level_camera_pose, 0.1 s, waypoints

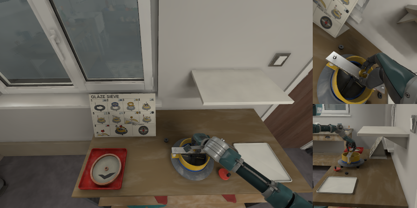R 207 674 339, 0 100 0, -2 0 100, 23, tips 14 26 124, 24 62 125, 6 64 125, -10 43 56, -22 41 51. Base. Camera 820, 0 71 71, 100 0 0
R552668335500600500498500600023t500500500i500500500m500500500r500500500l500500500 B500500500

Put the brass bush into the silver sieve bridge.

R552670335501600500497500600008t501514497i499491497m501495498l501499501
